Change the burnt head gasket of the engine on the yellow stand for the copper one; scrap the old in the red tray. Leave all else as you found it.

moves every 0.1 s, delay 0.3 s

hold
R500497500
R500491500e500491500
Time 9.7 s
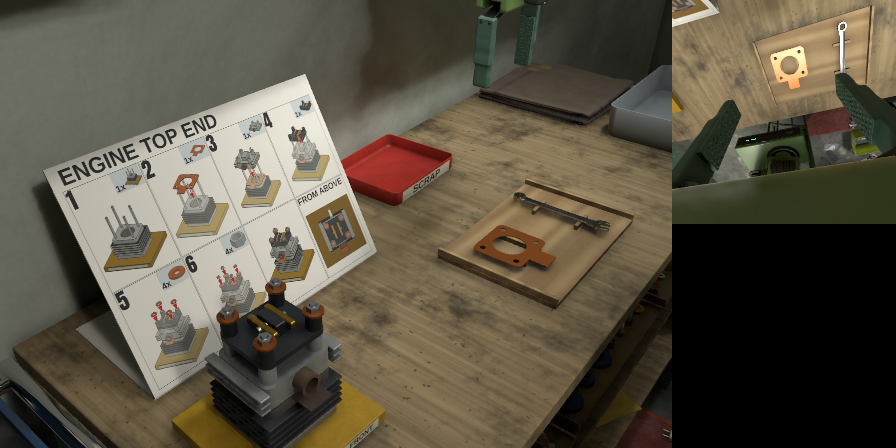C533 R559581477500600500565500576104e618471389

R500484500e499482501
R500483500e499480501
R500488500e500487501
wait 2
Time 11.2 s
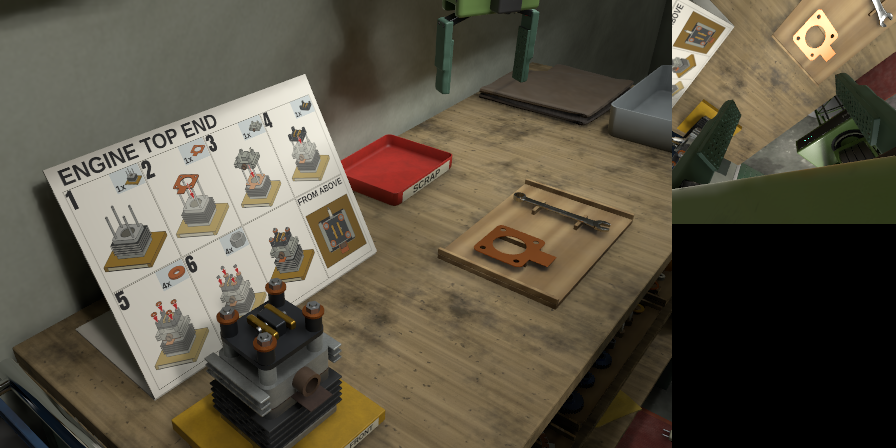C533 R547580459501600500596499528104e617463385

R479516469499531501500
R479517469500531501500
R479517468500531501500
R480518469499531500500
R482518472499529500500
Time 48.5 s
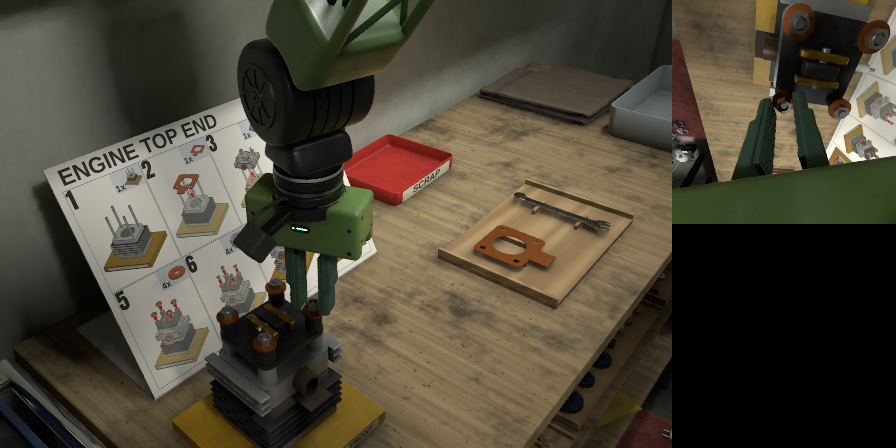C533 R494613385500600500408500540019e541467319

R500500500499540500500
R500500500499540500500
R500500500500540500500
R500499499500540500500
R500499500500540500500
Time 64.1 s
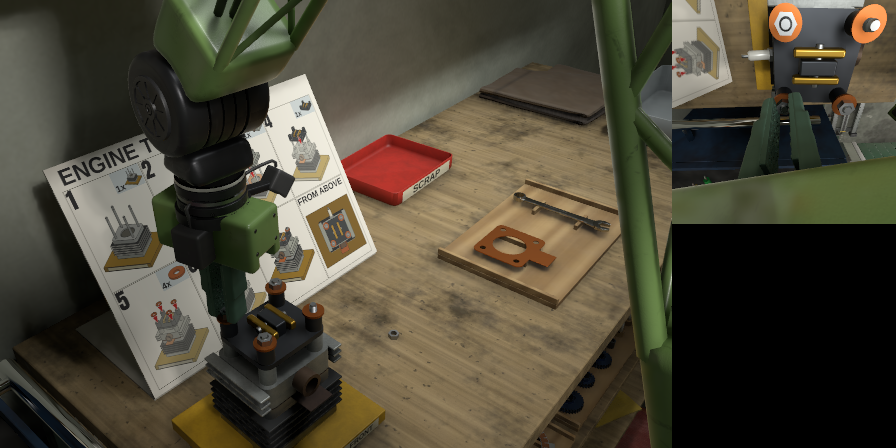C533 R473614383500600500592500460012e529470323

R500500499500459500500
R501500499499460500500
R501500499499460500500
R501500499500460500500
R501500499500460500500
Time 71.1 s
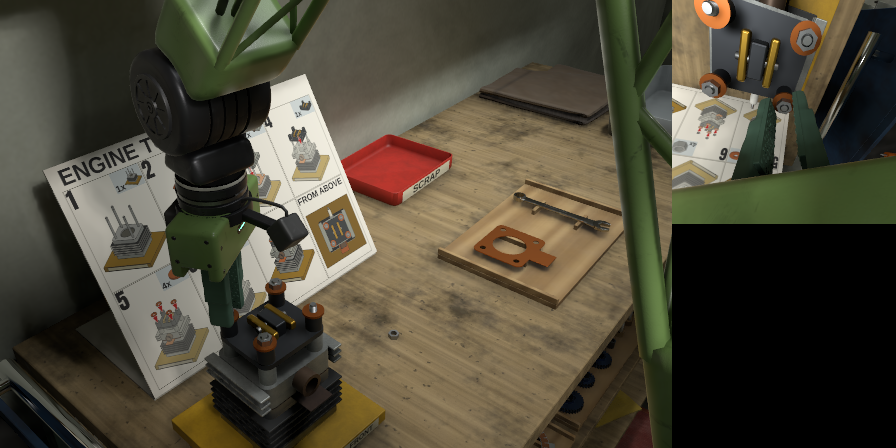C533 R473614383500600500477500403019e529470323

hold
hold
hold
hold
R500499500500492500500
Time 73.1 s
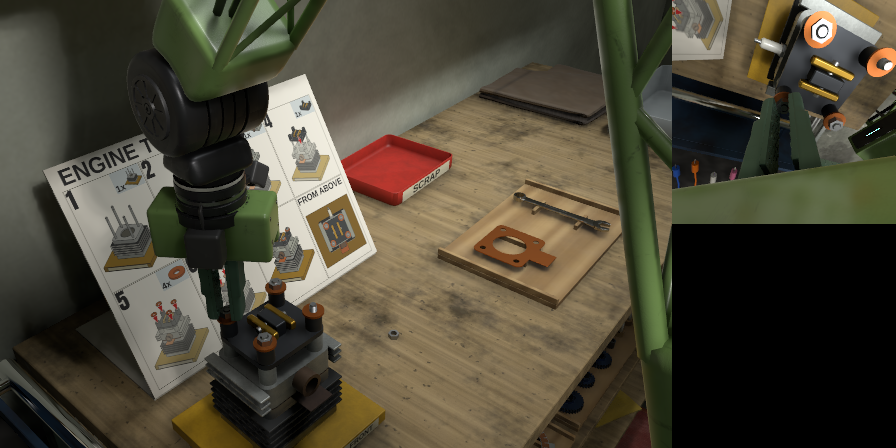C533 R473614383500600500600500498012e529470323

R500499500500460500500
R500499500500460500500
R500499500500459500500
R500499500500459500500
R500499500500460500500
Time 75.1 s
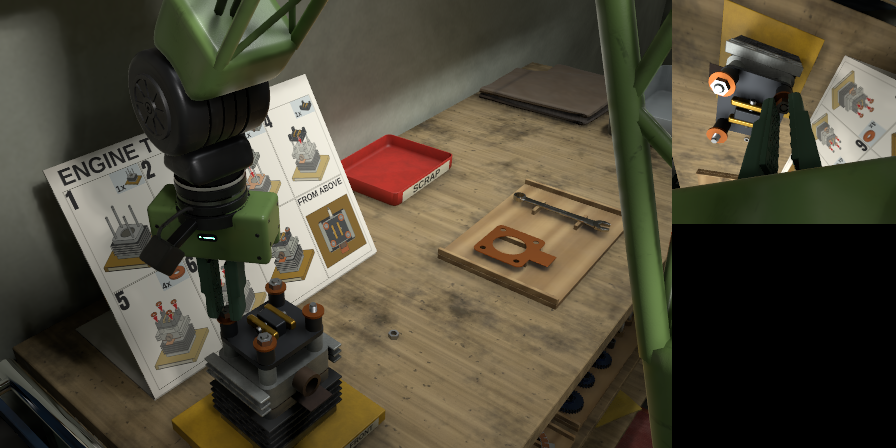C533 R473614383500600500400500509012e529470323

R500499500500476500500
R500499500500487500500
hold
hold
hold
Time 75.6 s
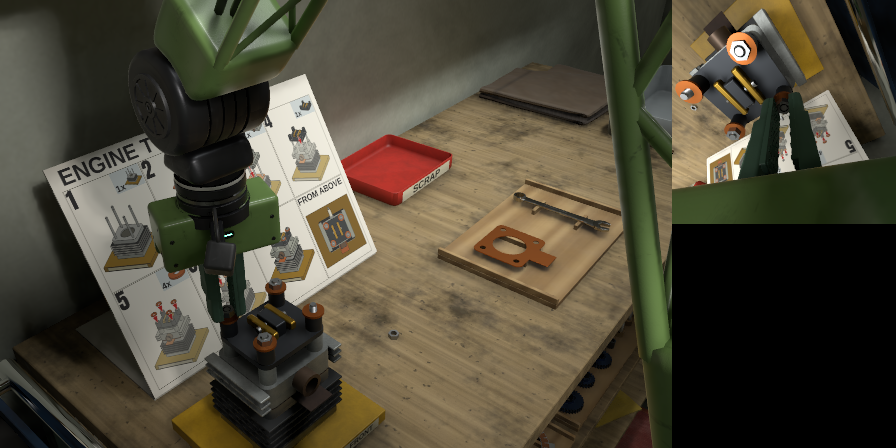C533 R473614383500600500412500452012e529470323

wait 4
R501499500500500500510
R501499500500500500507
hold
hold
R499500500500509500500
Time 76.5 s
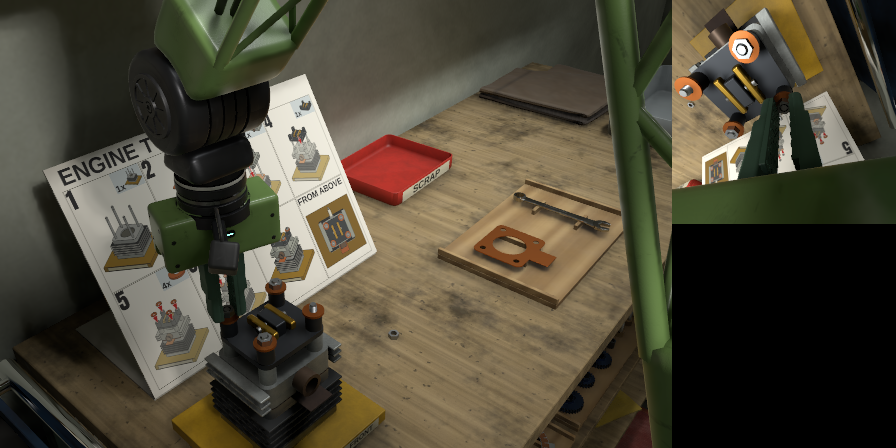C533 R473614383500600500413500451016e529470323

R500500500500525500500
R500500500500536500500
R500500500500540500500
R500500500500541500500
R500500500500541500500
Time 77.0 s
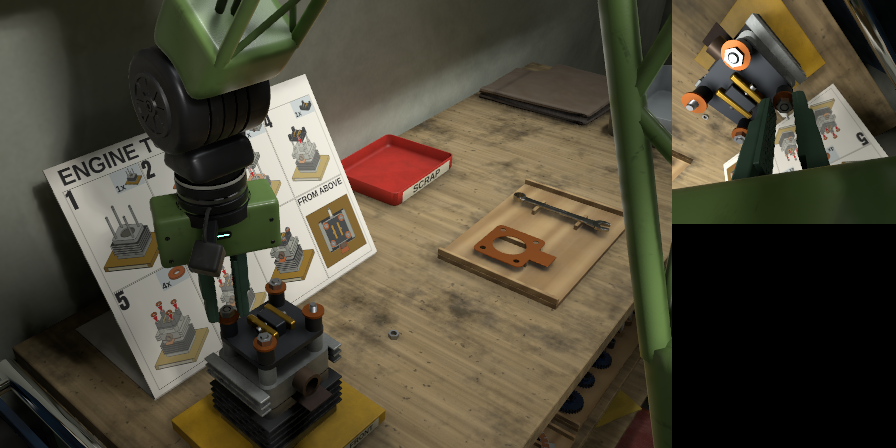C533 R473614383500600500403500474019e530470322

R500500500500540500500
R500500500500540500500
R500500500500540500500
R500500500500540500500
R500500500499540500500
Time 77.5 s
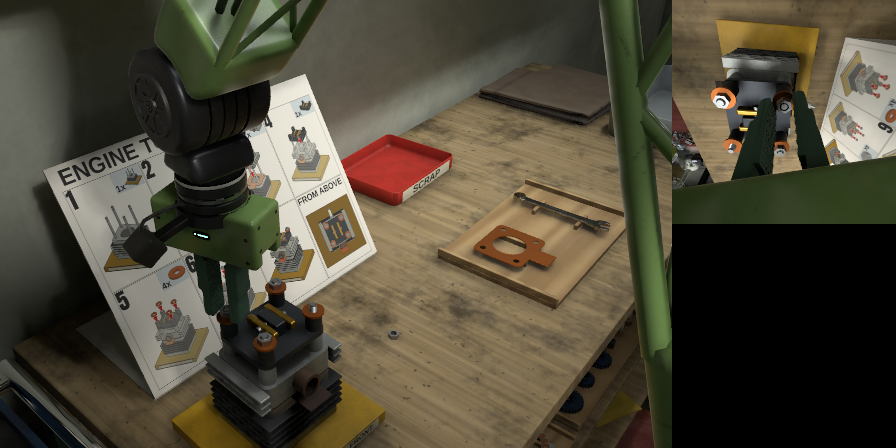C533 R473614383500600500413500549019e530470322

R500500500499540500500
R500500500500540500500
R500499500500540500500
R500499500500541500500
R500500500500541500500
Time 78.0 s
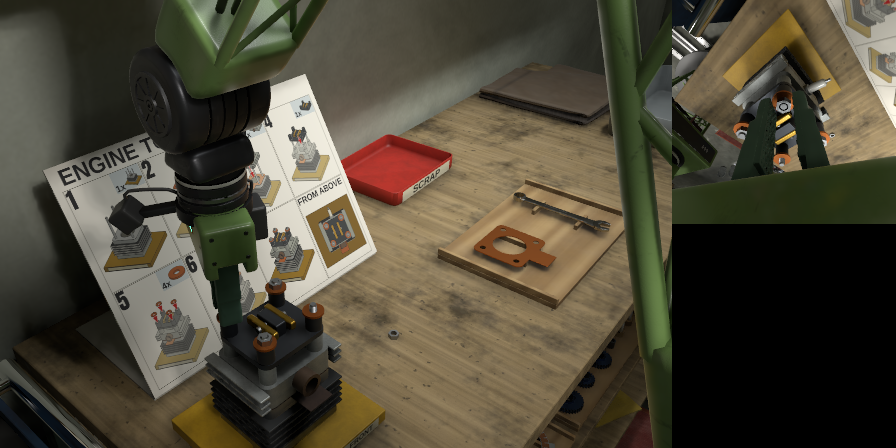C533 R473614383500600500471500596019e530470323

R500500500500540500500
R500500500500540500500
R500500500500540500500
R500500500500540500500
R500500500500540500500
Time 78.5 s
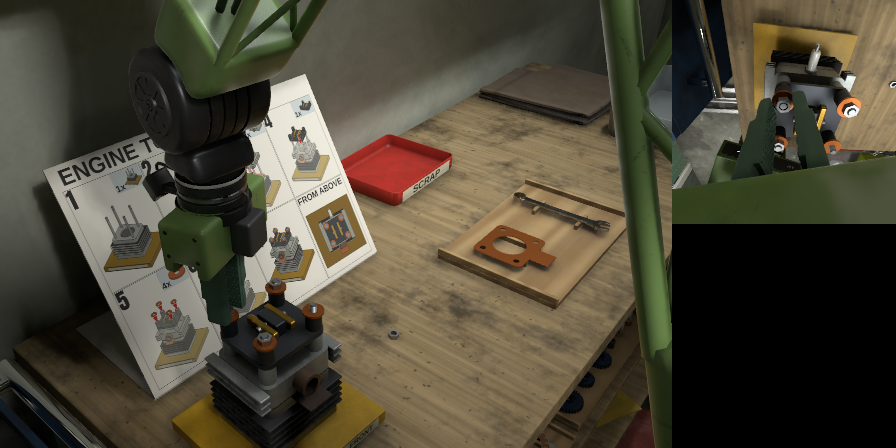C533 R473614383500600500546500589019e530470322

R500500500500540500500
R500500500500540500500
R500500500500541500500
R500500500500541500500
R500500500500540500500
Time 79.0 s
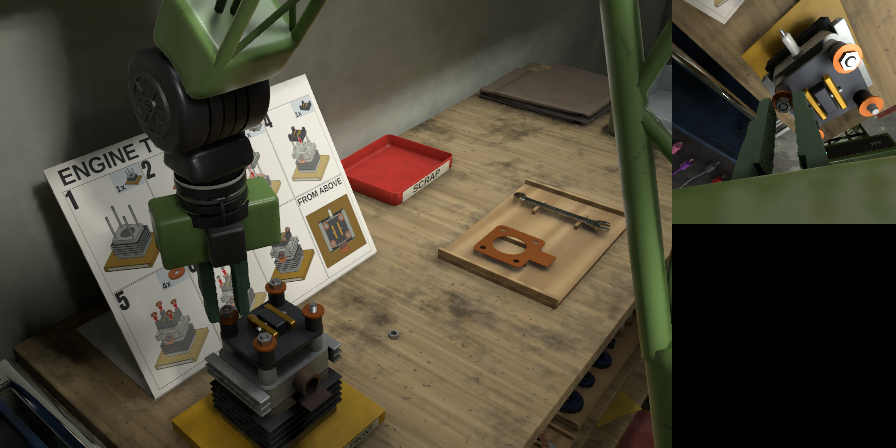C533 R473614383500600500595500533019e530470322

R500500500500540500500
R500500500500540500500
R500500500500540500500
R500500500500540500500
R500500500500540500500
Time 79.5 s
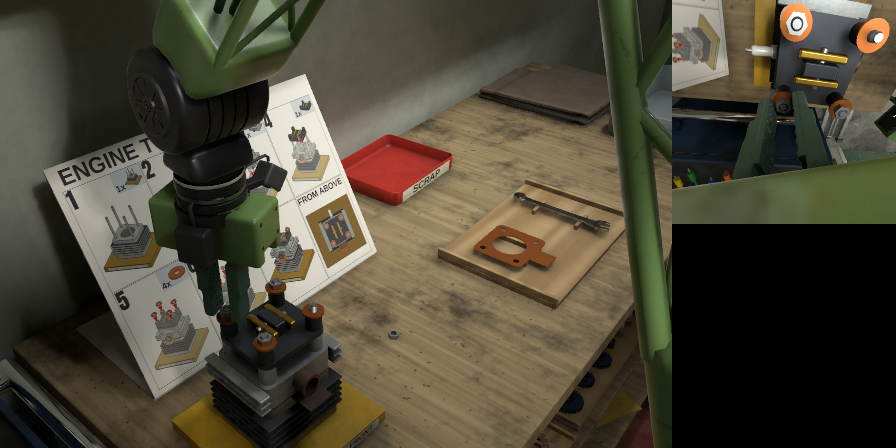C533 R473614383500600500590500457019e530470322

R500500500500540500500
R500500500500540500500
R500500500500537500500
R500500500500531500500
R500500500500518500500
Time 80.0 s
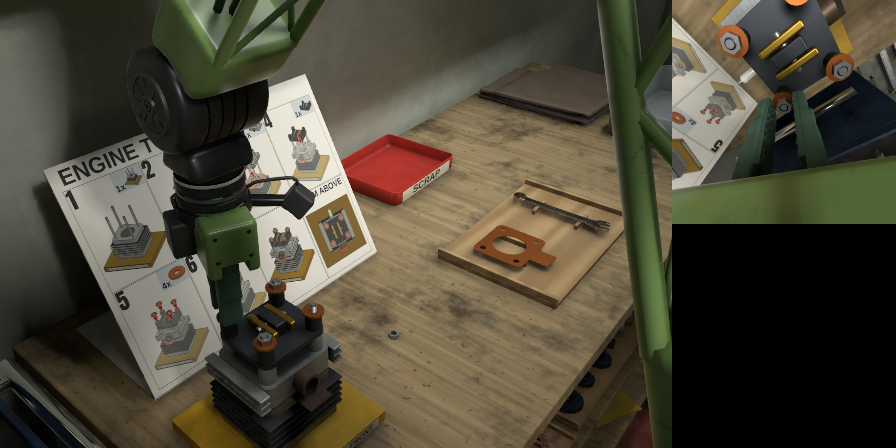C533 R473614383500600500536500407019e529470322

R500500500500506500500
hold
R500500500500500500481
hold
hold
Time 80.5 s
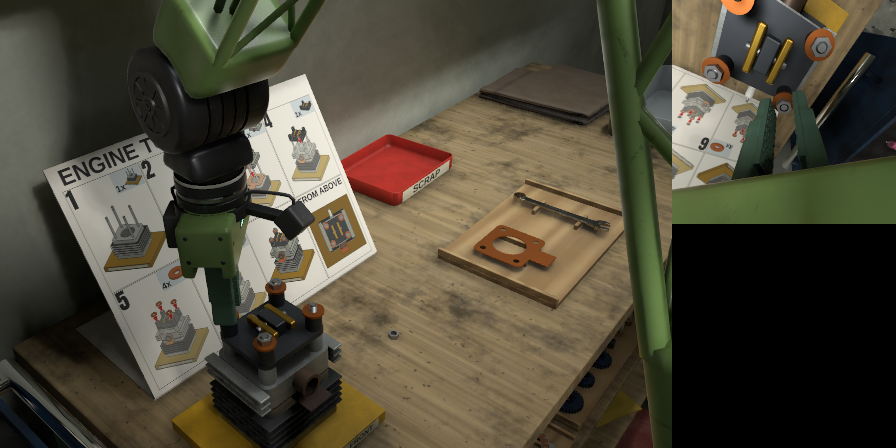C533 R473614383500600500499500400019e530470322

hold
hold
hold
R500500500500496500500
R500500500500481500500
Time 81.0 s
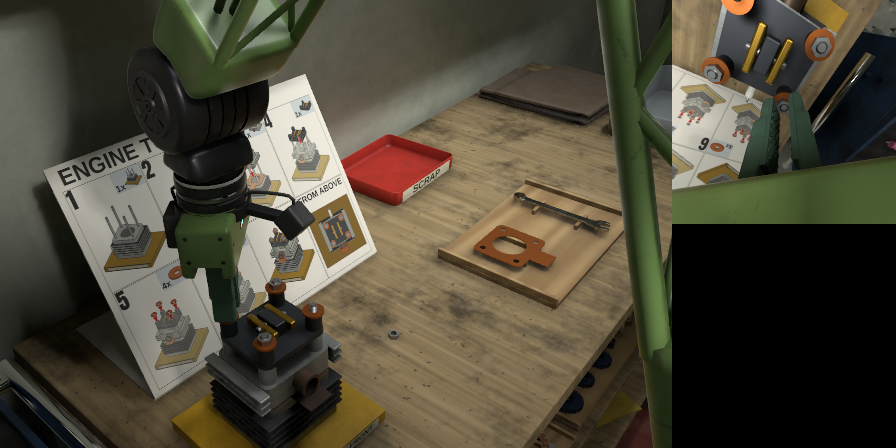C533 R473614383500600500499500400012e529470322

R500500500500467500500
R500500500500461500500
R500500500500460500500
R500500500500459500500
R500500500500459500500
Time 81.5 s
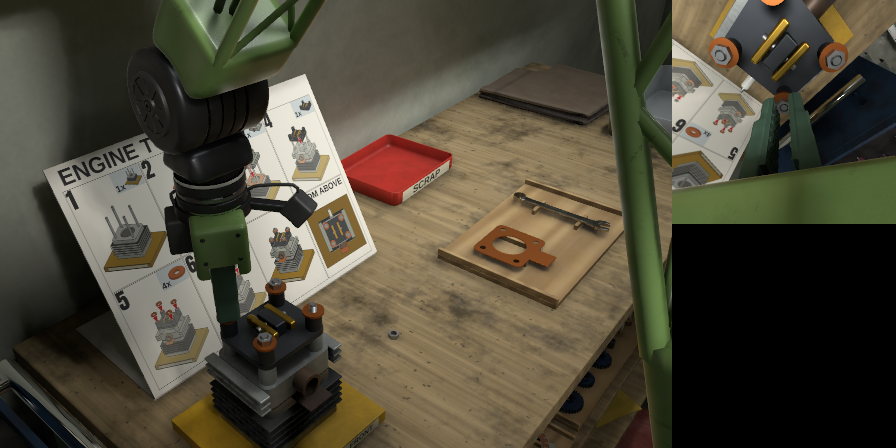C533 R473614383500600500533500406012e529470322

R500500500500460500500
R500500500500460500500
R500500500500460500500
R500500500500460500500
R500500500499460500500
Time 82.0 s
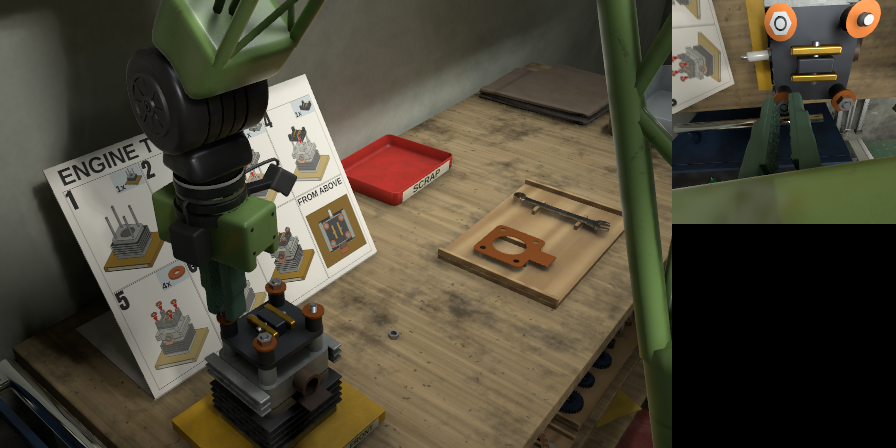C533 R473614383500600500589500455012e529470322

R500500500499460500500
R500500500500460500500
R501500500500459500500
R501500500500459500500
R501500500500460500500
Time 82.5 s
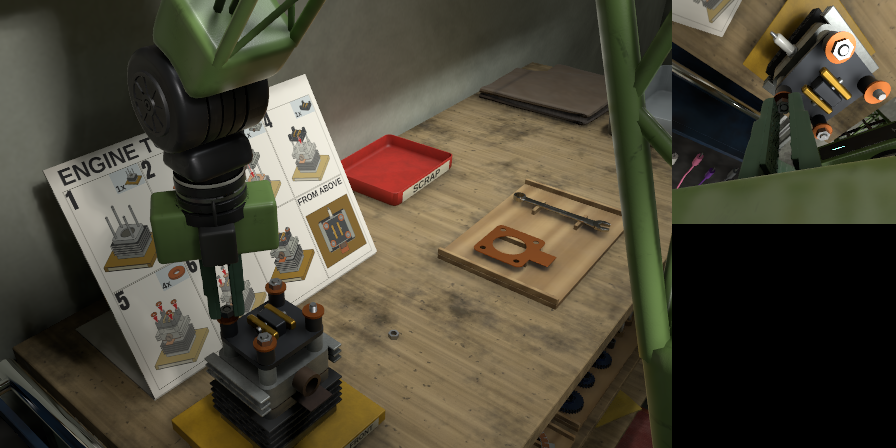C533 R473614383500600500596500530012e529470323

R501500500500460500500
R501500500500460500500
R501500500500460500500
R501500500500460500500
R501500500500460500500
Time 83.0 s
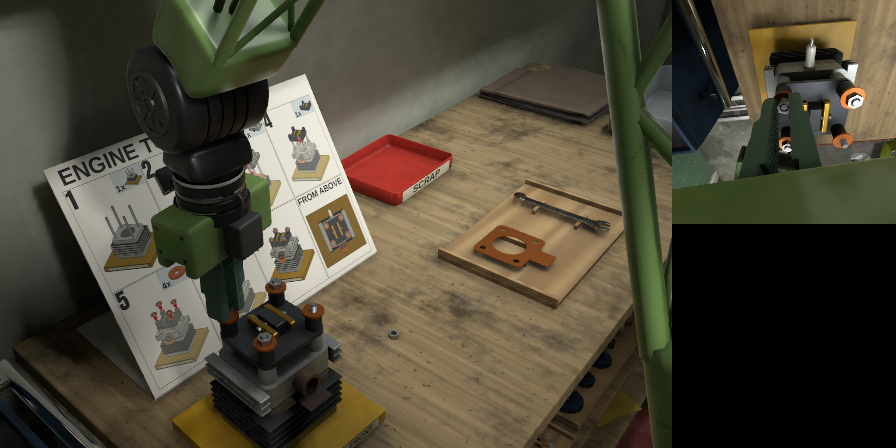C533 R472614383500600500548500588012e530470322

R501500500500459500500
R501500500500459500500
R501500501500460500500
R501500501501460500500
R501500501501460500500
